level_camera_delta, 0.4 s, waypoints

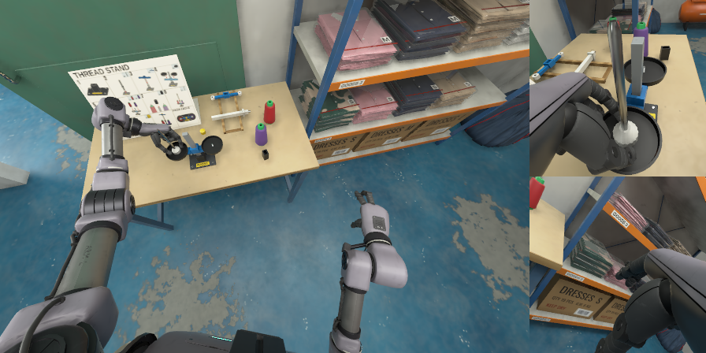R 326 620 139, 13 90 41, 19 -43 89, 96, tips 15 -12 123, 26 105 124, 5 106 125, -11 40 66, -27 38 59. L -375 629 400, 31 88 -36, -70 -5 -71, 22, tips 16 -21 124, 23 -71 125, 5 -45 66, -12 -42 58, -27 -39 52. Base. Head 9 67. Camera 739, 0 92 40, 100 0 0

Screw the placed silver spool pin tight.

R500500500t500500501i500500500m500500500r500500499l500500500 L499498500500483501503t499502500i500497500m500501507r500502507l500501506 B500500500
